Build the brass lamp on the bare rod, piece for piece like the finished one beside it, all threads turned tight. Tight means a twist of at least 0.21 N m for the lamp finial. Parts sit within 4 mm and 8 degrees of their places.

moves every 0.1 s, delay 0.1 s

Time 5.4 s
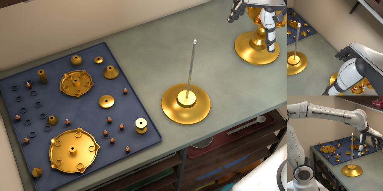C555 R586725467500600500440500580136t521485675i530648677m506649678r482650673l460647646e625646342

hold
Ri499500500m500497500
Ri497500500m500473498r500485502l500497502
Ri494500500m501438479r501441491l502469509
Ri493500499m502424446r502417458l509424494
Rm503447440r503432425l510415454
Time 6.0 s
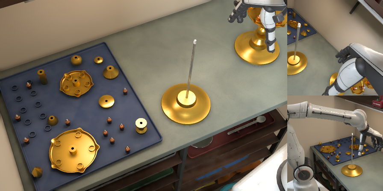C555 R586725467500600499440501580109t521484675i524647677m507583653r483587659l464606654e625646342

Rm502479458r502470436l506448436
Rm501496485l501487452
R500500500m500499491r501500492l500500482
Ri500501500r501500497l501501492
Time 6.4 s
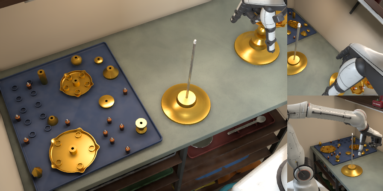C555 R586725467500600500440500580097t521484675i522643678m509562612r485557596l469554590e625646342

R503497495498498501500t500506501i500496500l501501495
R507493486494496502500t500511501i500490500
R511489478491494504500t500514501i500488500m500500499
R514487471488492506500t500513500i500489500
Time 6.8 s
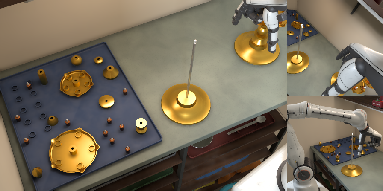C555 R588723462498600494436503577084t522493677i522635678m509562606r486557594l470555585e623646341

R516485467486490506500t500512500i500488500
R516485467485490506500t500512500i500488500
R513486471486491505500t500513500i500489500
R510489478488493504500t500512500i500488494
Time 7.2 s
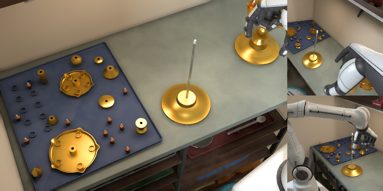C555 R594716447491597476426509566060t522509677i522620678m509562605r486557594l470555585e620646342

R507493486492495502500t500509498i500488487
Rt500509493i499494491
Rt500510485i500497491
R500500500498500500500t501505498i500498501m500500499r500500499
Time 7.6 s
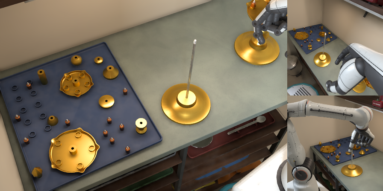C555 R596714442490594468422512561037t522526669i522606666m509562605r486557594l470555585e619645344

Rt500505506i501490496m500500496r500501497l500501497
R500500500t500498502i500500498m500500501r499500500l501500500
Rt499502493i500502500m500500501 B501505500
Rt499507491i500499502m500500499r500500499l500500499 B503517500
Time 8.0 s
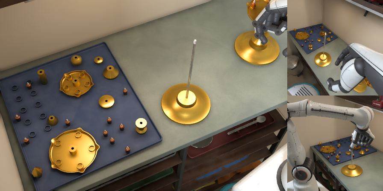C555 R596714442490594467422513561032t523528671i522602663m509562604r486557593l470555584e619645344

Rt500514493i501489499m500500495r500500496l501500496 B506532500
Rr500500496l501501496 B508545500
Rt501505498m500500495r500500496l501501496 B509551500
Rt500488499i499511499m500500505r500500504l500500504 B509553500
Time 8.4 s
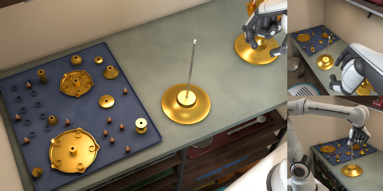C555 R582714435489594466422513561015t522541662i523593663m509562600r486557589l470556580e603645336

Rt500490501i499509500m500500505r500501504l500499504 B508548500
Rt500490500i499509500m500500506r500500503 B507538500
Rr500500502l500500501 B505524500
hold
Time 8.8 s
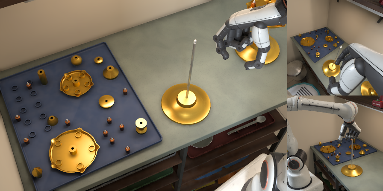C555 R564714425490594467422513561032t522530662i522603663m509562605r486557593l470555584e587645328

Rt499499499
hold
hold
hold
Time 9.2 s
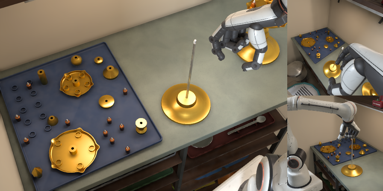C555 R564714425490594466422513561034t522528661i522604663m509562606r486557594l470555584e587645328

hold
hold
R499498501
R493492505504501499500
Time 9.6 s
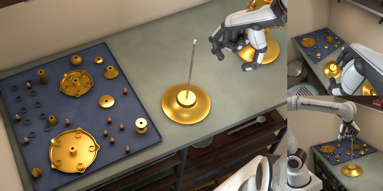C555 R564714425490594467422513561034t522528661i522604663m509562606r486557594l470555584e587645328

R485484509508503497500
R477476514512504496500
R472470518515505495500
R469466520517506495500
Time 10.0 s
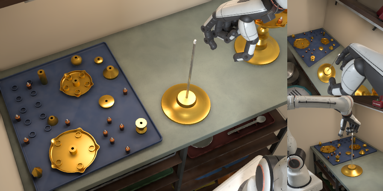C555 R553703433495599485427507568034t522528661i522604663m509562606r486557594l470555584e590646322

R467465520518506495500
R465467520519506495500
R462471518519506495500
R461479511517506496500
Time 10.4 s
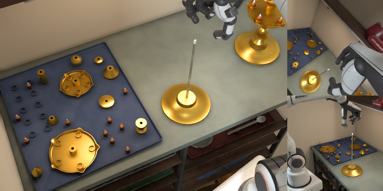C555 R540691442503600507433497574034t522528661i522605663m509562606r486557594l470555584e599647321

R462488504515505497500
R464501495514504497500
R466512488514503497500
R471520481514503497500
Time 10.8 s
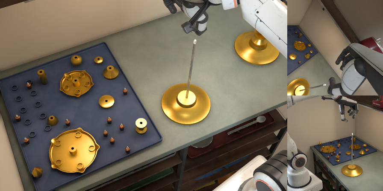C555 R523692441512595529438484577034t522528661i522605663m509562606r486557594l470555584e609648324

R476525477513504496500
R479528477513504496500
R481529477513504496500
R483530476512504496500
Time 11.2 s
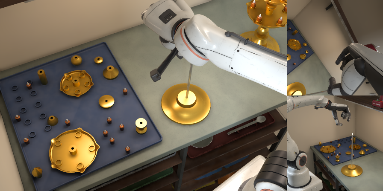C555 R515704431521586547442472577034t522528661i522605663m509562606r486557594l470555584e618649332

R482533475513504496500
R481535474514505495500
R483532476512505495500
R487524482509504496500
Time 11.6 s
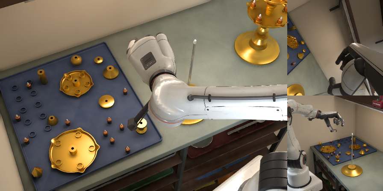C555 R507716421529573562445460573034t522528661i522605663m509562606r486557594l470555584e610646343

R493515490505502497500
R499506498501501498500
hold
hold
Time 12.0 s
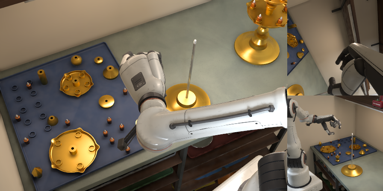C555 R506719419531571564445459573034t522528661i522605663m509562606r486557594l470555584e604644345

hold
hold
hold
R502499501
hold
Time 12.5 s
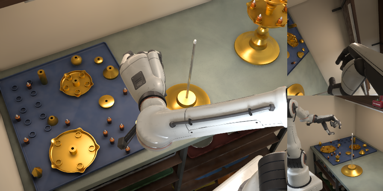C555 R506719420531571563445459573034t522528661i522605663m509562606r486557594l470555584e604644345

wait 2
R501500500
R501504500e500504500
R501510500e500510500
R501516501e500517500
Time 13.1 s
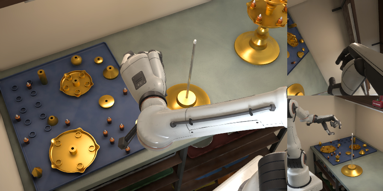C555 R507720420531571563445459573034t522528661i522605663m509562606r486557594l470555584e604646345

R500520501e499520500
R500525500e498521500
R501525500e497520500
R501521500e499520500
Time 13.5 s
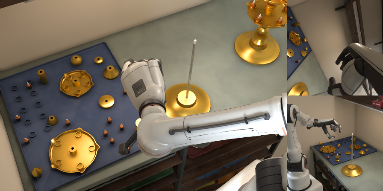C555 R507732420531571563445459573034t522528661i522605663m509562606r486557594l470555584e603655345

R501518500e500520500
R501519500e500520500
R501519501e500520500
R500519501e500520500
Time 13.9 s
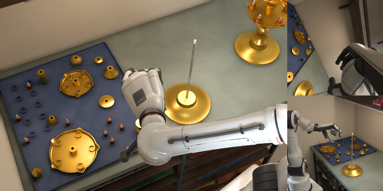C555 R507739420531571563445459573034t522528661i522605663m509562606r486557594l470555584e603664345

R500519500e500520500
R501519500e500520500
R501520500e500520500
R501518501e501520500
